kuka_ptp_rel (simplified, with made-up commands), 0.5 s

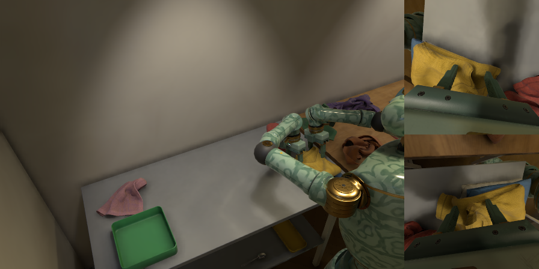R joints 83 15 -75 79 133 -131 13, 495 -58 67, -30 0 -96, -95 -13 29, 62. L joints 98 20 -98 83 137 -107 14, 492 77 67, -29 -1 -96, 95 13 -29, 61. Torso joints 241. Base. Camera -316 860 1152, 71 -28 -64, -41 -91 -6

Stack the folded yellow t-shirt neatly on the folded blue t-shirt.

R: PTP_REL {A1 -0.07, A2 0.11, A3 -0.02, A4 0.22, A5 -0.09, A6 0.08, A7 0.04}
R: GRIP(47.0)
L: PTP_REL {A1 -0.07, A2 0.01, A3 -0.01, A4 0.02, A5 -0.09, A6 0.04, A7 -0.01}
L: GRIP(50.5)
